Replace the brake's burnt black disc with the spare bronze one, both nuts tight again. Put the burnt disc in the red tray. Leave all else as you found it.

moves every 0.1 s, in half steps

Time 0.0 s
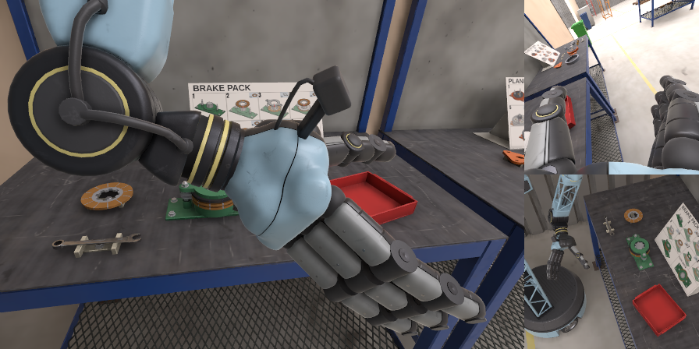C530 R537544306593536509495536407152t500408676i530590678m500590678r470590678e484410334

hold
B501500495
B504500483
B508500467
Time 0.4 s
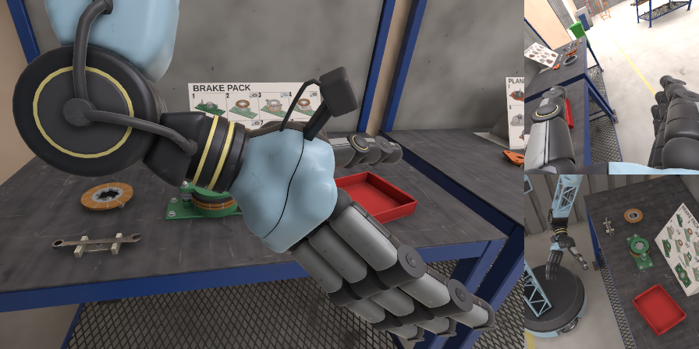C530 R539544303593536506493536407152t500408676i530590678m500590678r470590678e486410334

R502500500 B512499451
B515499440
R501500498 B517499433
B517499433
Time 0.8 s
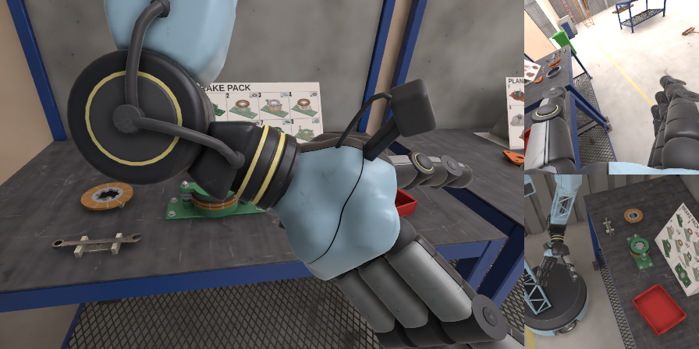C530 R549544290593536491477536410152t500408676i530590678m500590678r470590678e500410330

R499500498 B516499436
B514499444
B511500457
B507500474
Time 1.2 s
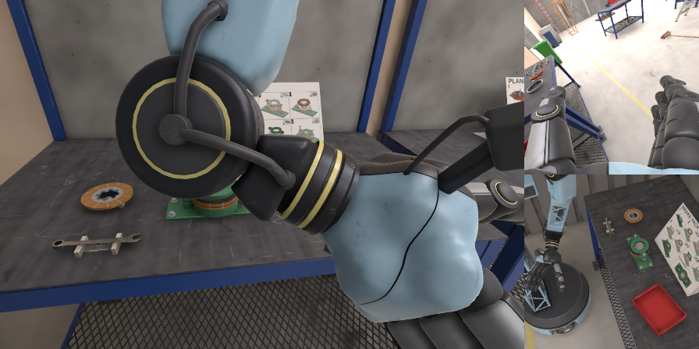C530 R555544278591536477464536414152t500408676i530590678m500590678r470590678e514410324

R498498501
R497498504
hold
R500500500
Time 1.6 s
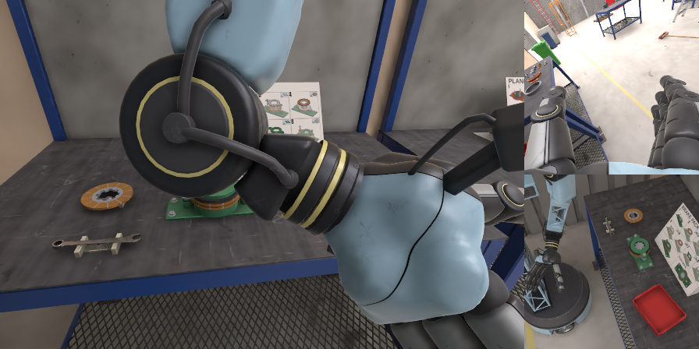C530 R555544278590536477464536414152t500408676i530590678m500590678r470590678e515410323

hold
hold
hold
R494502510498494505500t500502500i500498500m500498500r500498500
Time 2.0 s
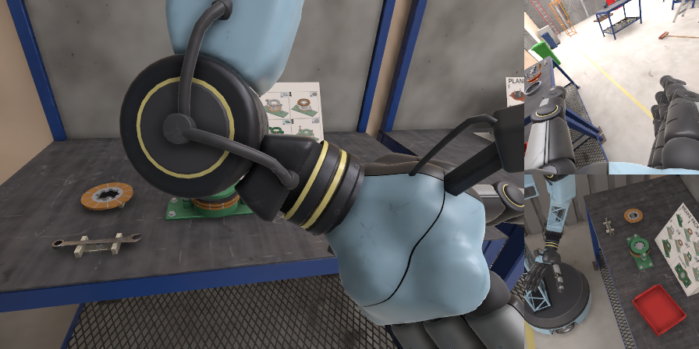C530 R555544278590536477464536414152t500408676i530590678m500590678r470590678e516410323

R489504522498486513500t500506500i500494500m500494500r500494500
R483504535497478520500t500509500i500491500m500491500r500491500
R479506540498472524500t500510500i500490500m500490500r500490500
R479508544497470527500t500510499i500490499m500490499r500490499
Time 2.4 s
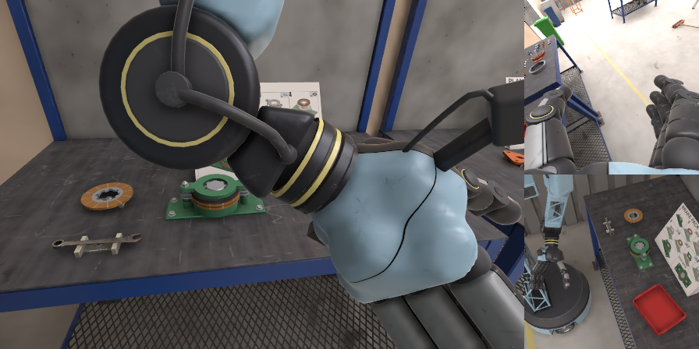C530 R552546285587548490473530408137t500418677i530578679m500578679r470578679e513404322

R480508546497468527500t500508499i500490499m500490499r500490499
R481508547497468527500t500507500i500490500m500490500r500490500
R478508547498468529500t500506500i500490500m500490500r500490500
R478508547496468530500t500507500i500489500m500489500r500489500
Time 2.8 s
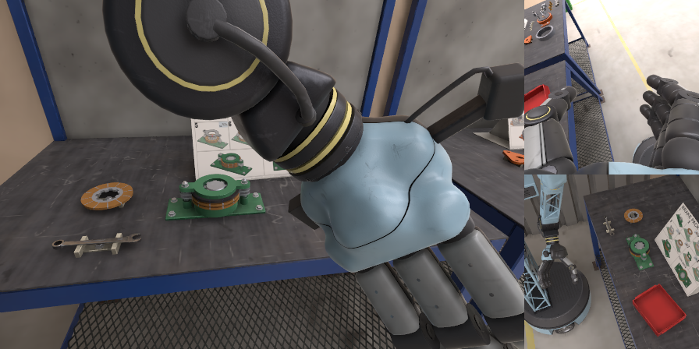C530 R547548295577563506489524403115t500427676i530565678m500565678r470565678e511394317

R478508547496468530500t500508499i500489500m500489500r500489500
R479510548497468527500t500508499i500489500m500489500r500489500
R479510548496468525500t500509500i500489500m500489500r500489500
R476510548494468522500t500509500i500489500m500489500r500489500
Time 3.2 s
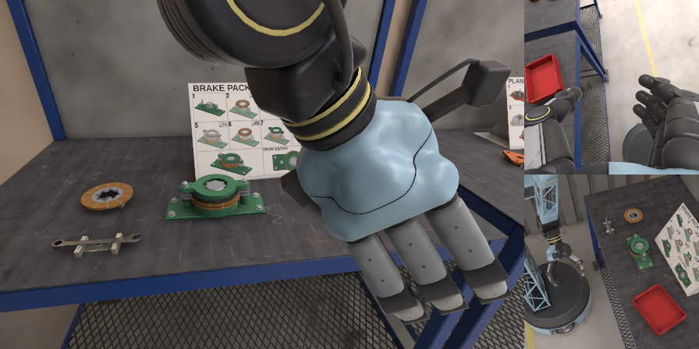C530 R543551305562576519506519402092t500436676i530552678m500552678r470552678e509385310

R472510548495466519500t500510500i500489500m500489500r500489500
R467510548494466515500t500510500i500489500m500489500r500489500
R466512549492466511500t500510500i500488500m500488500r500488500
R465512552492464507500t500510500i500488500m500488500r500488500
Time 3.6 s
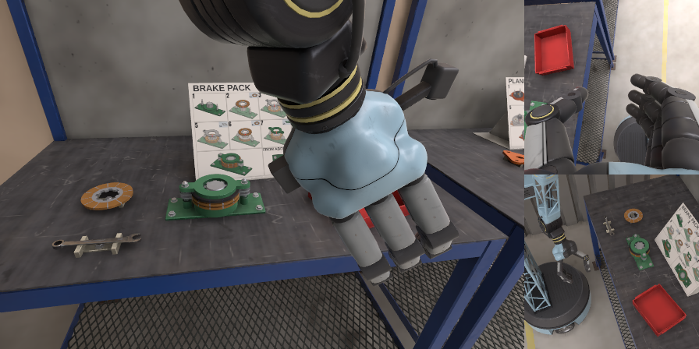C530 R536553315550582528527515405067t500447676i530538678m500538678r470538678e507382309

R460514552491464505500t500511500i500488500m500488500r500488500
R457514550491464500500t500511500i500495500m500495500r500495500
R455514551491464496500t500512500i500495500m500495500r500495500e473514545
R453516552492462493500t500512500e467520555
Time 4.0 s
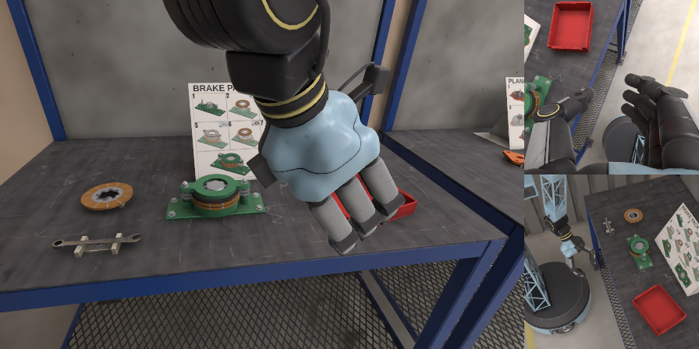C530 R527556326543584534551509414046t500460676i530529678m500529678r470529678e502383315

R451516551492462491500t500512500e462522558
R449516547491462489500t500506498i500496499m500496499r500496499
R448516546493462488500t500501500i500499500m500499500r500499500
R445516545493462488500t500502500
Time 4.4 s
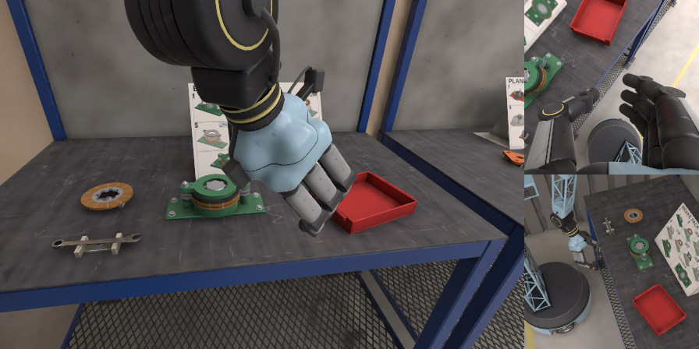C530 R517560336539583540572500431036t500467675i530527678m500527678r470527678e494388327

R444518543492462486500t500506499i500498500m500498500r500498500
R445516540492462486500t500514496i500493498m500493498r500493498
R442516540492462486500t500501500i500501500m500501500r500501500
R443516537494464485500
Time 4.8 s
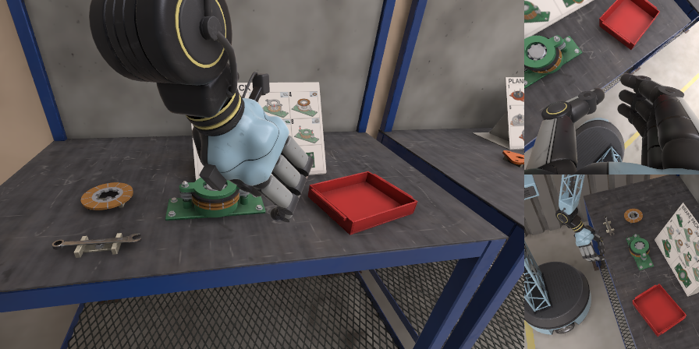C530 R505563344535582546587488453026t500474674i530524677m500524677r470524677e484393338

R440516536494464485500
R438516533495462487500
R438516533495462487500
R438516528496462484500e432532547
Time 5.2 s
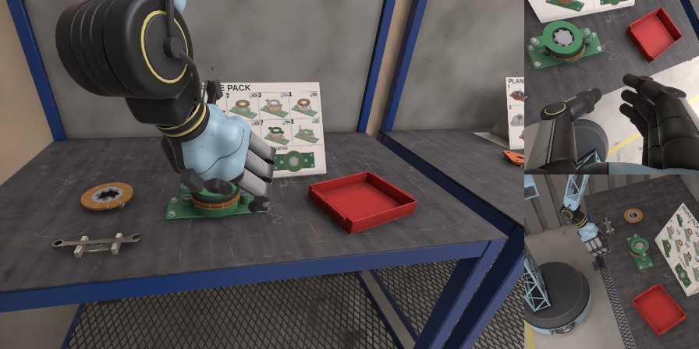C530 R493566351531580551595478478033t500471675i530527678m500527678r470527678e472399348

R436516529494462485500e422530544
R435516527494464485500
R438516524493464488500
R438516521493462488500
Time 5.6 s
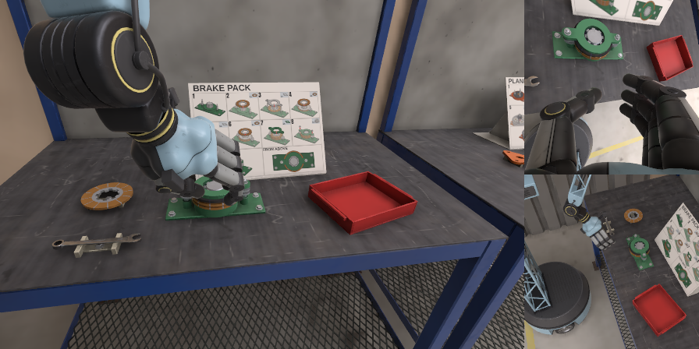C530 R480569357525580555595468504033t500471675i530527678m500527678r470527678e457404356

R437516519490462487500
R434514521490462487500
R433514519490464487500
R436514513489464488500
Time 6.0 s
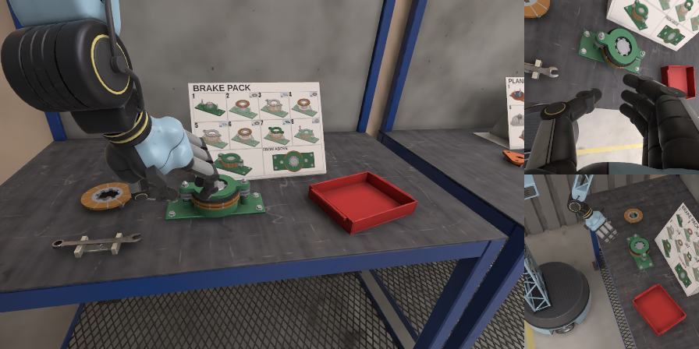C530 R467572361518582555587461531033t500471675i530527678m500527678r470527678e442407359

R437516510487462489500
R435514511488462491500
R434514509488464491500e423502502
R435514507487464489500
